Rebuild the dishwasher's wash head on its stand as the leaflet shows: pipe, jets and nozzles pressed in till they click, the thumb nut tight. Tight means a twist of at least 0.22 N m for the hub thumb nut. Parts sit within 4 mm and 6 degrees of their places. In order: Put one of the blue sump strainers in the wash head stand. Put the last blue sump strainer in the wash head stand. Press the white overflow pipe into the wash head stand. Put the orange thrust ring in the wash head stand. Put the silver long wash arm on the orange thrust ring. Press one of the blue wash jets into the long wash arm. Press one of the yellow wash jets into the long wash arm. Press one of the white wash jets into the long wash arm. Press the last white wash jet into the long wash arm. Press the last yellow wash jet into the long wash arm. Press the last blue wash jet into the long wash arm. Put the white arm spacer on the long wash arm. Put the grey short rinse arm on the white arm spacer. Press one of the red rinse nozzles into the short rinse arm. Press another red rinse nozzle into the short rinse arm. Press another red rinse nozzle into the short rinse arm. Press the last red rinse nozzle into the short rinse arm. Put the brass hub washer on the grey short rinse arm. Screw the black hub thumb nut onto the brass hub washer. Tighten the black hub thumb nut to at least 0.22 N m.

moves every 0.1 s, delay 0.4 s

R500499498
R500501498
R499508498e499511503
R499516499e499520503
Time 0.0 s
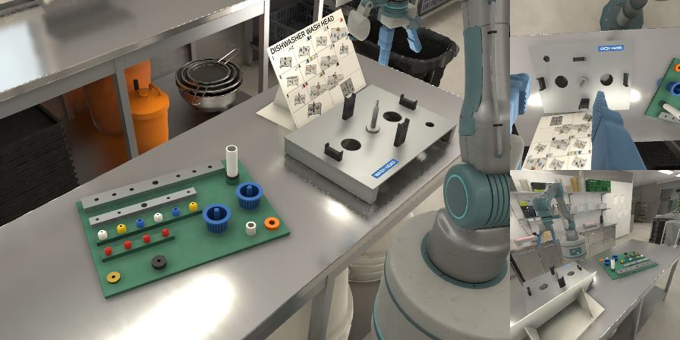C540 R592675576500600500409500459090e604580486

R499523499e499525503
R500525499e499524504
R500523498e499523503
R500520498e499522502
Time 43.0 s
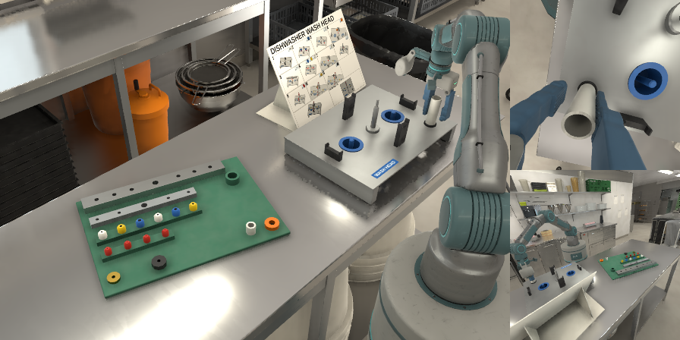C540 R642733602500600500431500572046e626629517

R499462498
R498466498
R496473497
R489482491
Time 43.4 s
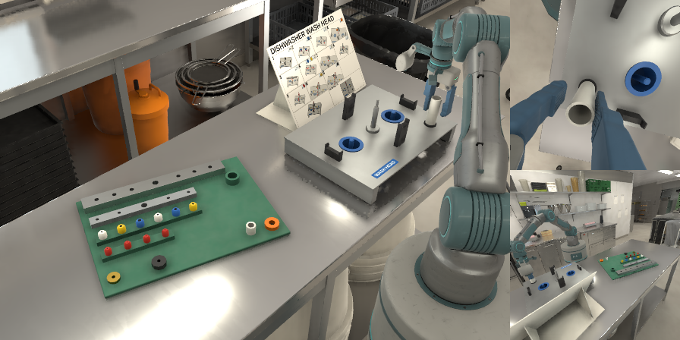C540 R642728603500600500431500572046e626628516

R480487483500500501504
R469492475
R462495469
R457499466501500500500
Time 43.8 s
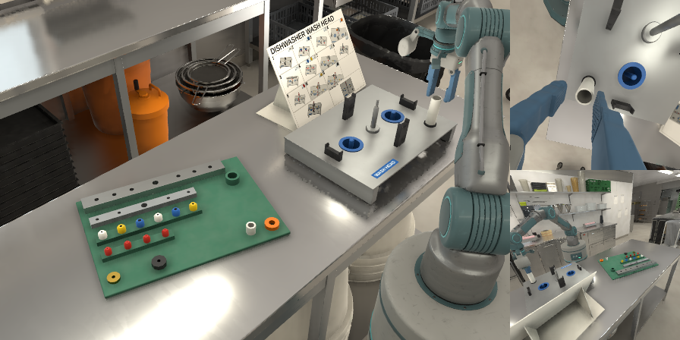C540 R641715602500600500431500572046e625623512

R456501466
R456503466500500501500
R457504466
R457505466500500501500
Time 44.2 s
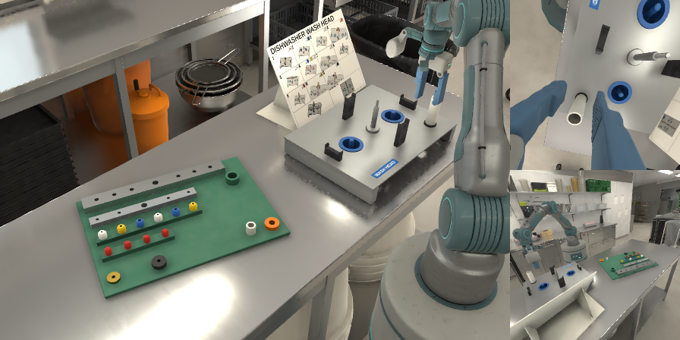C540 R627713591500600501431499572047e619613505

R457505466
R457506466501500501500
R457506466
R457507466500500501500
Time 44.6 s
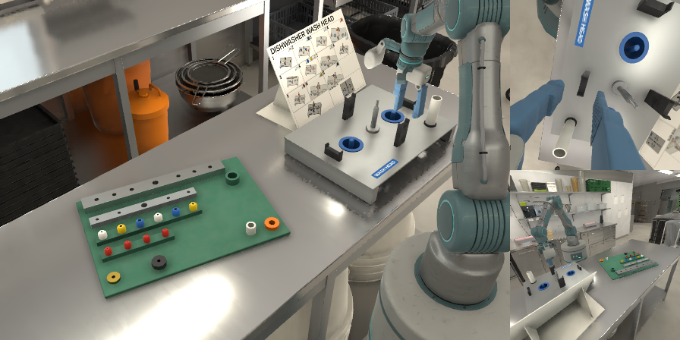C540 R608715578499600502431498572050e611604495

R457508466
R457508467500500502500
R457509466
R457509466
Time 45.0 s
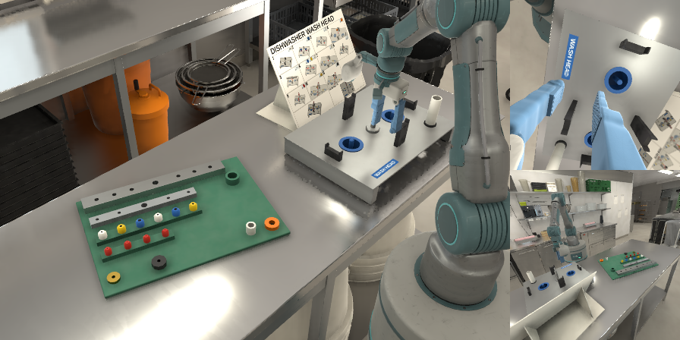C540 R592718566499600503431497572050e603598487

R457510467501500501500
R458510467
R458511467
R458511467
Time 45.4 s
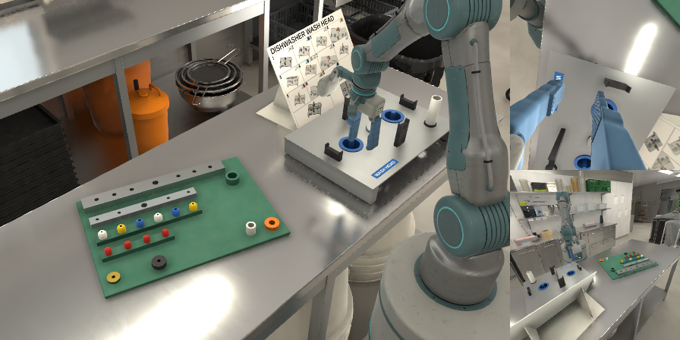C540 R571723550497600503431496572050e596595481

R458513467500500502500
R458513468
R459514468
R459515468500499501500
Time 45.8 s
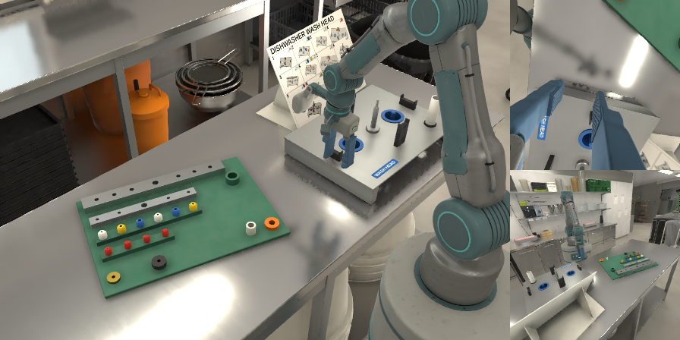C540 R553728536497600505431495572050e588595476

R459516468
R460518469501500502500
R462519471
R468518475
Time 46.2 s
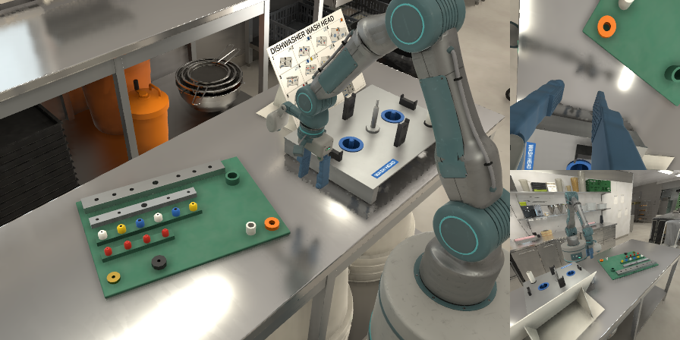C540 R534734523496600505431494572050e578596473

R476516481
R485512488
R492507493
hold
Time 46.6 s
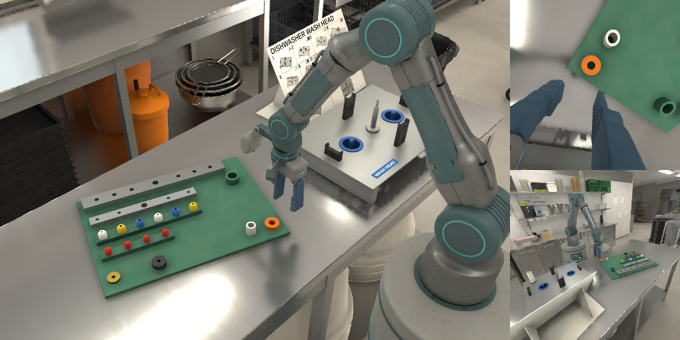C540 R517742510495600506431492572050e566601470

hold
hold
hold
R501499500
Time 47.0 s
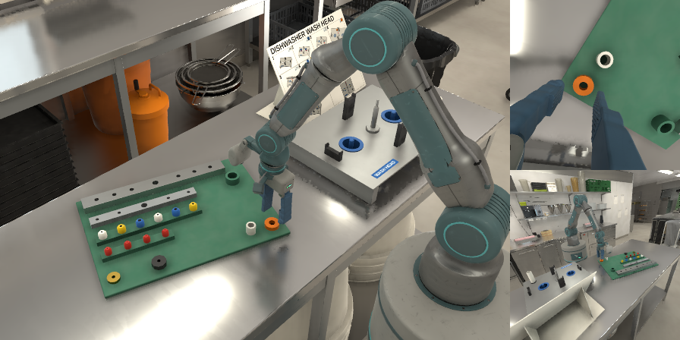C540 R511747505495600506431492572050e559604469

R502499501
R503499501
hold
hold
hold
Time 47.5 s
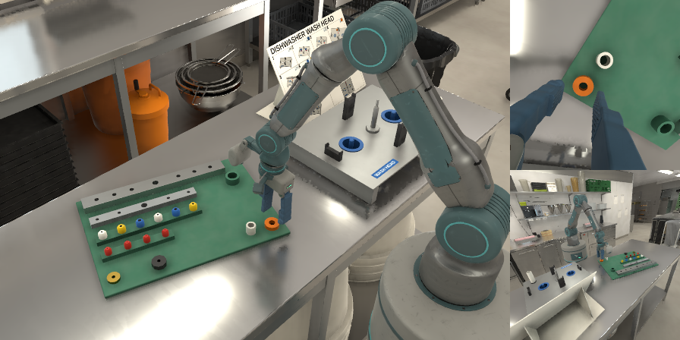C540 R511747506494600506431492572050e559605469

R499506497
R496513495
R496517495
R499515497
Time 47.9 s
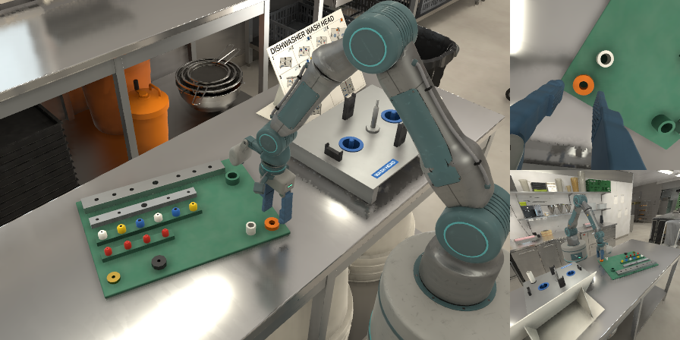C540 R512747506494600506431492572050e559605469

R502511497
R503507497
R502503498
hold
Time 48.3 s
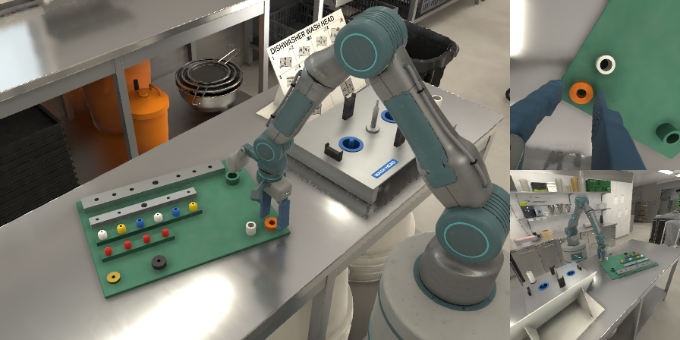C540 R510753504495600506431492572050e555608471

hold
R502499499500500500460
R502499499500500500460
R501499499500500501460
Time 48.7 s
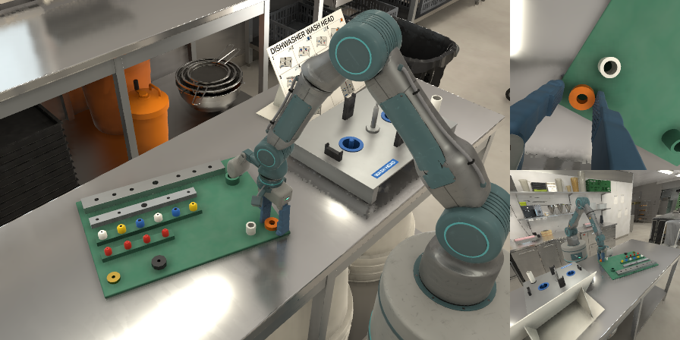C540 R510756504494600506431492572050e553610472

R501498500500500501461
hold
R501494500
R501489499
R501486499
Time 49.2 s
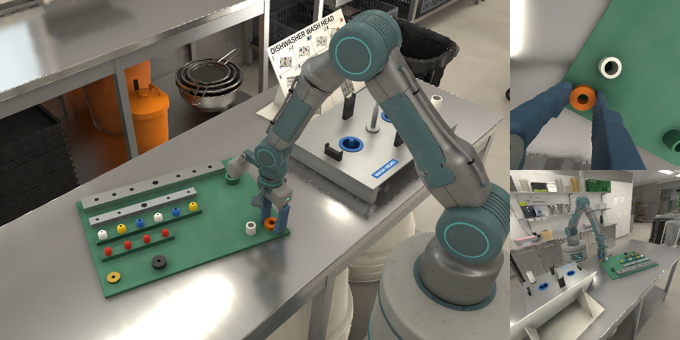C540 R510756504494600506431492572038e553610472

R501488499
R501492500
hold
hold
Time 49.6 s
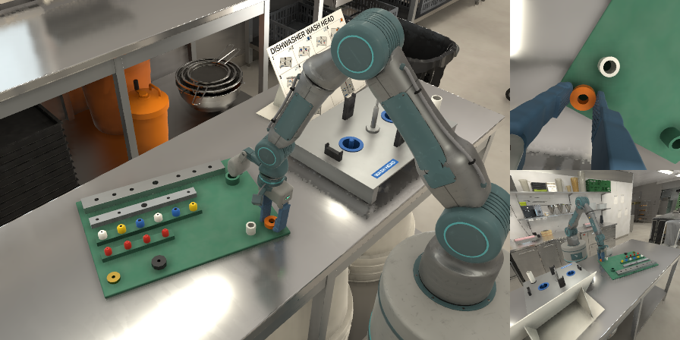C540 R510755504494600506431491572038e555608471

hold
R508497507
R516494516
R525488526500500500500
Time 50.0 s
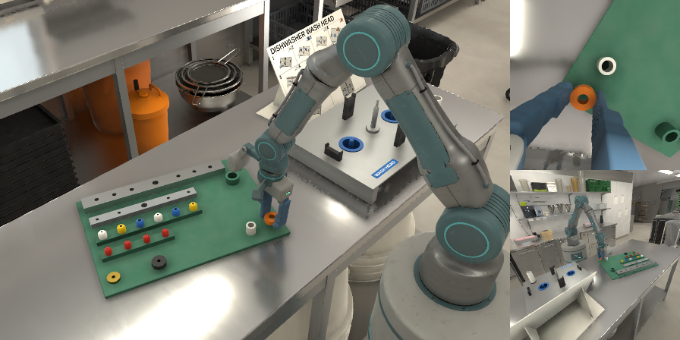C540 R510751504494600506431491572038e556607470

R530483531
R533480534
R534478535
R533477536
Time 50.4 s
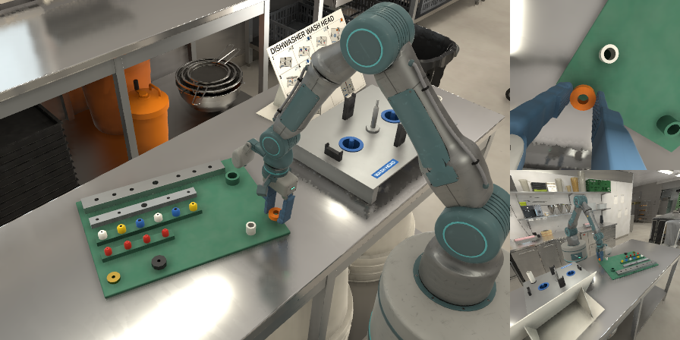C540 R513750507494600506431491572038e558606471

R533477536
R533477536
R534477535
R534477536
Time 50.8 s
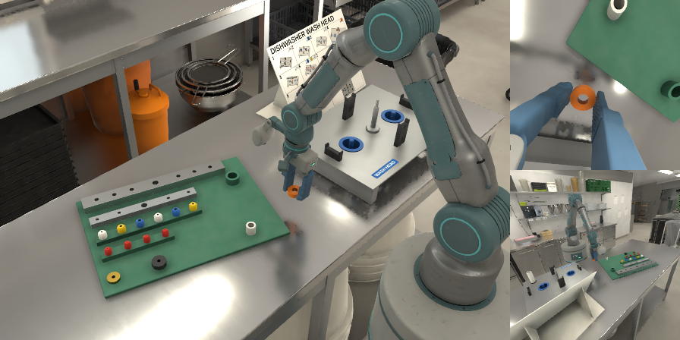C540 R528741523493600506431491572038e569602476

R533477536
R533477536
R533478535
R533478535
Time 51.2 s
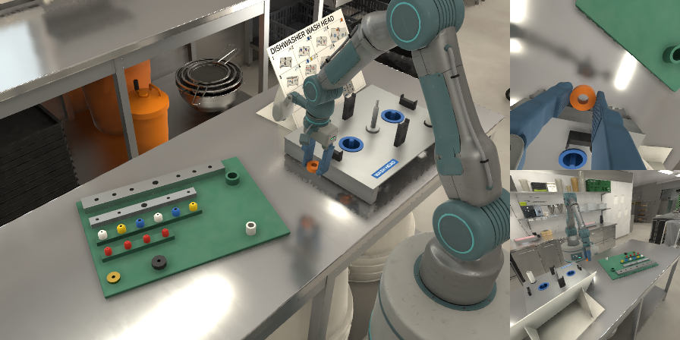C540 R540733537493600506431491572038e580599479

R533479536
R533479536
R533480536
R534481536
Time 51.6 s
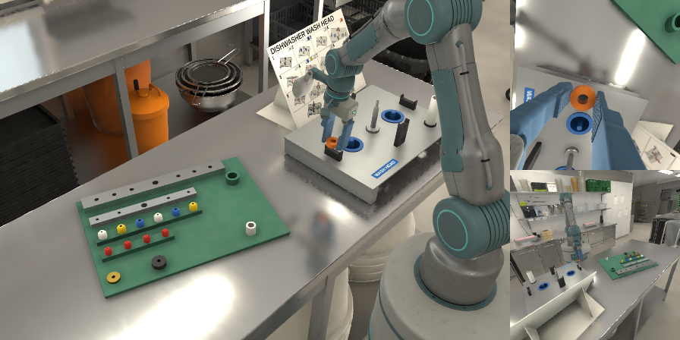C540 R556723554493600506431491572038e588598482

R534482537
R534484537
R534486537
R534491537
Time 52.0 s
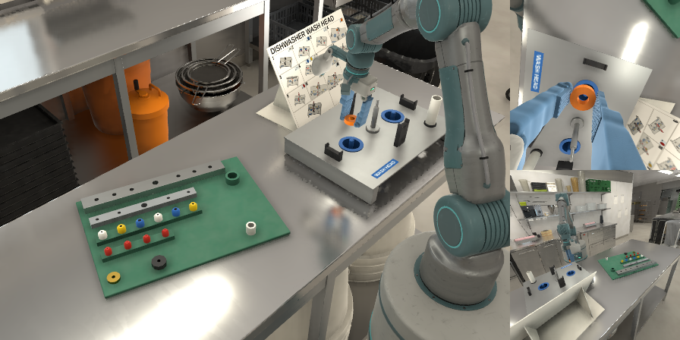C540 R569715568494600506431491572038e595599487

R533495536
R529501531
R523506524
R514507514
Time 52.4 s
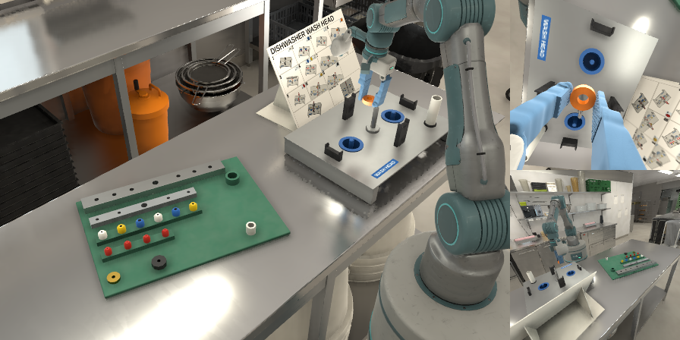C540 R584709584494600506431492572038e601604495

R506505506
R502502501
hold
hold
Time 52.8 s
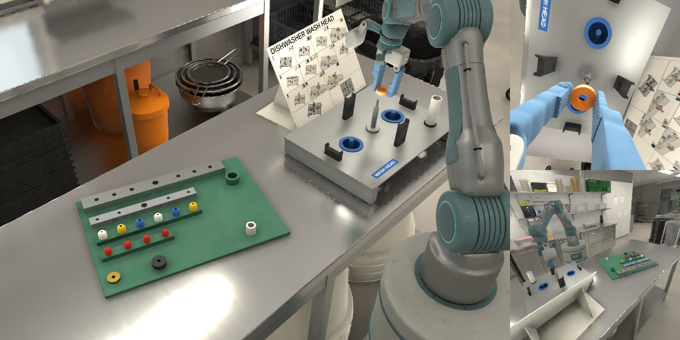C540 R597709598494600506431492572038e606612504

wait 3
R498498498
R497498497
hold
hold
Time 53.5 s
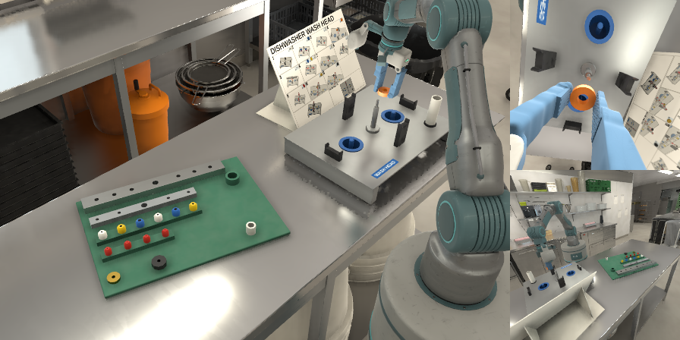C540 R598711600494600506431491572038e607614506

hold
R494500492
R488501486
R487501486
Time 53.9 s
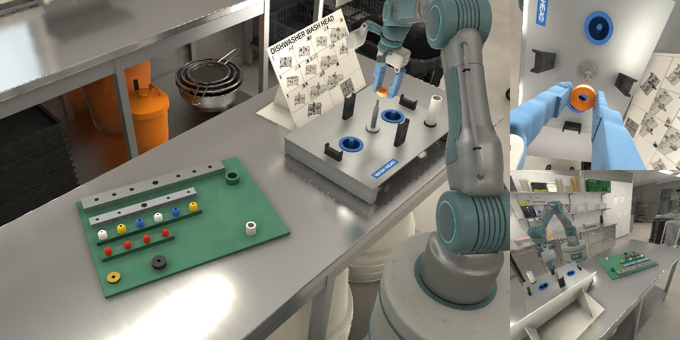C540 R598711600494600506431491572038e607614506

R491502490
R495501495
hold
hold
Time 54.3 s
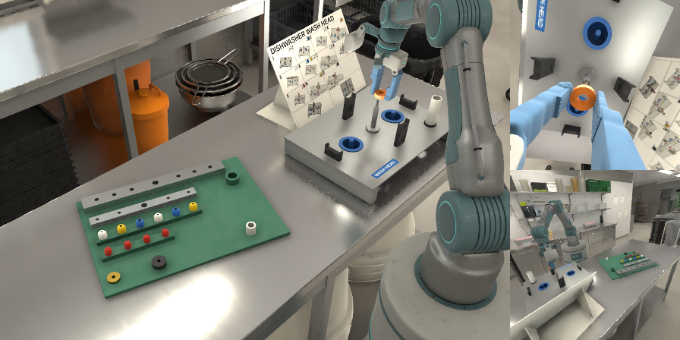C540 R596712597494600506431491572038e606612504

hold
R500504498
R500509498
R500511499
R500510499
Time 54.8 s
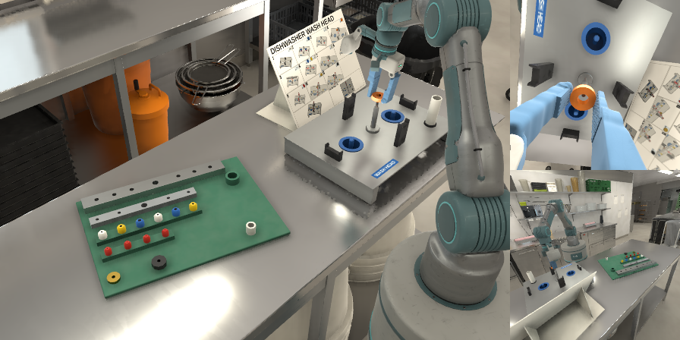C540 R593712595494600506431491572038e604611503

R500509498
R499508498
R499506499
R499506499
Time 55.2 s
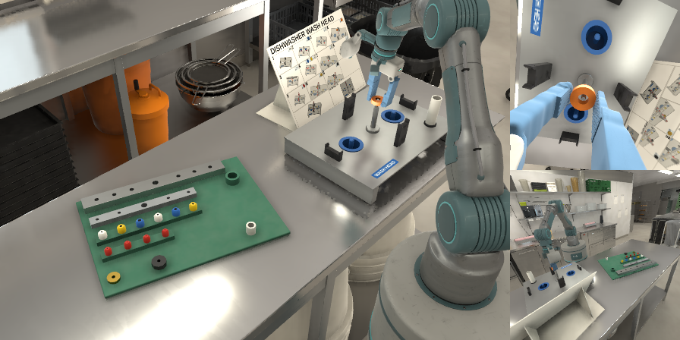C540 R593716595494600506431491572038e604612504

R500511498
R500518498
R500523498
R499524498
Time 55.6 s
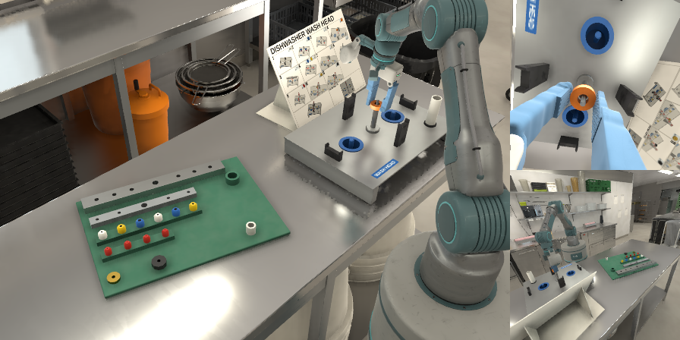C540 R593720595494600506431491572038e604614505

R499523498
R499521498
R500516498
R500510498
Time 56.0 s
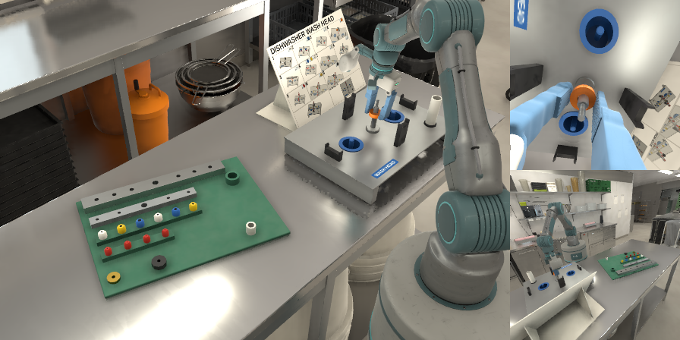C540 R593727595494600506431492572038e604616508

R500506499
R500503499
R500501498
hold
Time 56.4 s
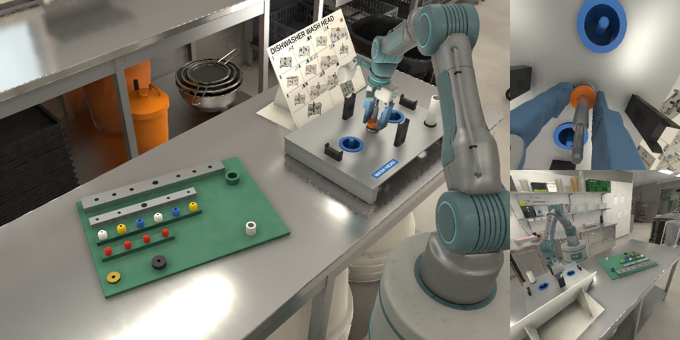C540 R593737595494600506431491572037e604620511

hold
R499500498500500500515
R499500498500500500513
hold
R500499498
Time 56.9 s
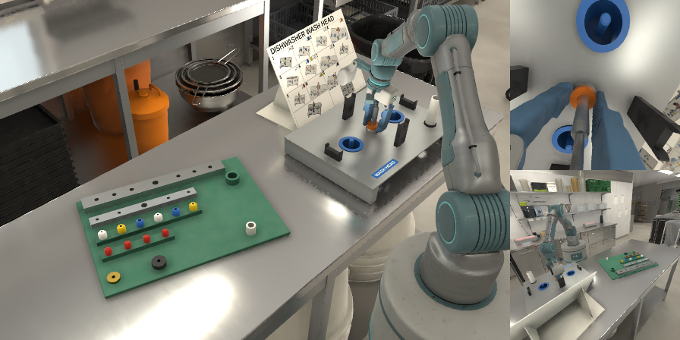C540 R593739595494600506431491572037e604621512

R500497498
R499489499
R498477500
R497463500
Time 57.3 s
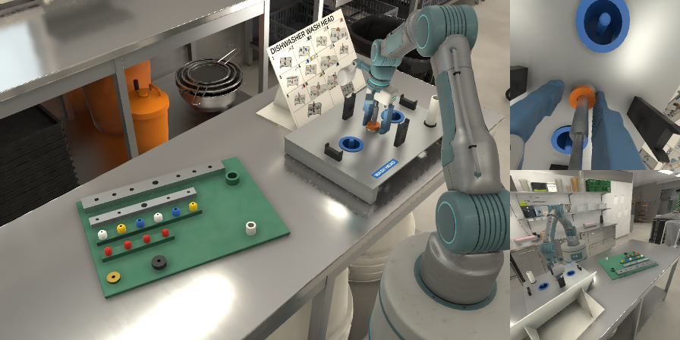C540 R593739595494600506431491572051e604621512

R495453499
R490447497500501500500
R484447495500502500506
R474451494500502501500
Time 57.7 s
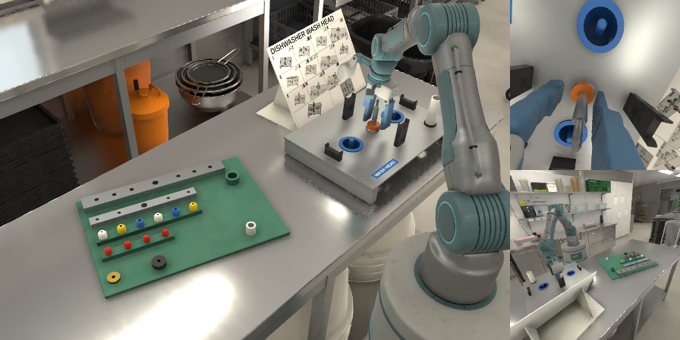C540 R593733595494600506431491572050e604620511

R465458492501502501500
R457469490501503501500
R450480489501504501500
R447493488500504501500
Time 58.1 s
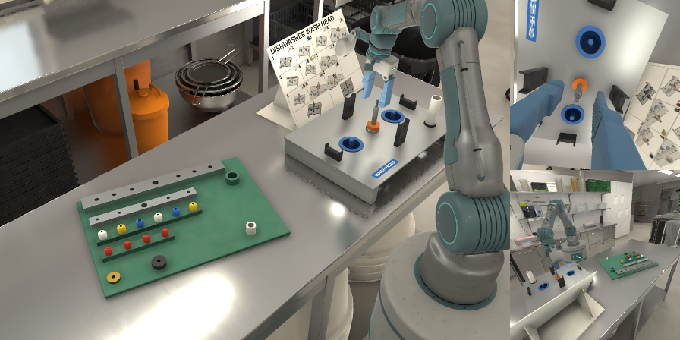C540 R588712594494600507432491573053e603612503

R446501487501503501500
R447508487501503501500
R447512487501504501500
R448516488501504501500
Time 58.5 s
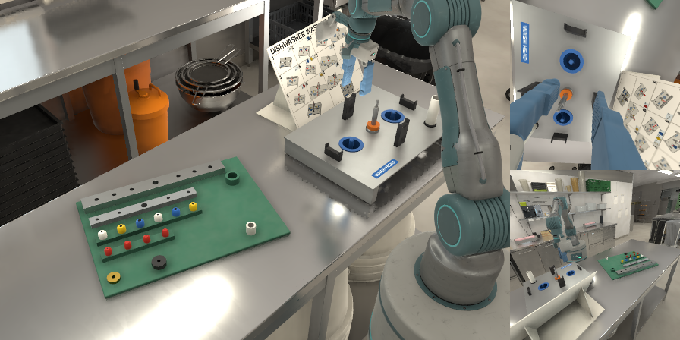C540 R571701591493599508435489576057e596607497

R449517488501504501500
R450519489501503501500
R450520488501503501500
R451522488502503502500
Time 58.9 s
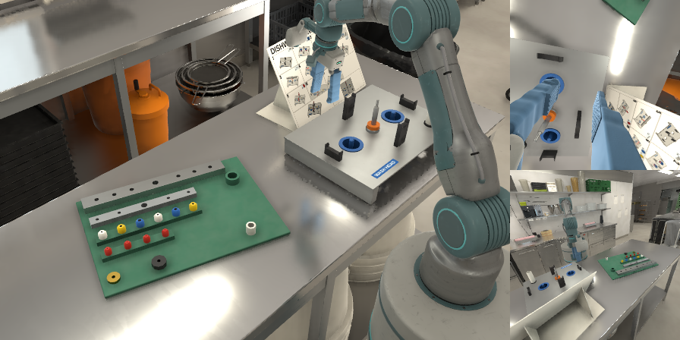C540 R546705586493599510441488580057e586609496

R451522489502504502500
R452522489501504501500
R452522489501503501500
R452523489502503501500
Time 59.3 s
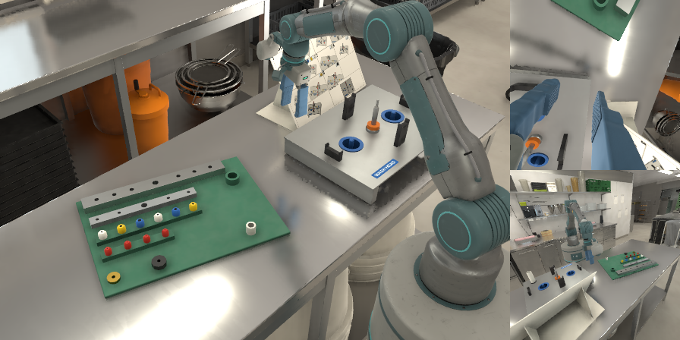C540 R527712582493599511444487582057e574615497

R452522489502504502500
R451521488501504502500
R451520489501503501500
R452519489502503501500
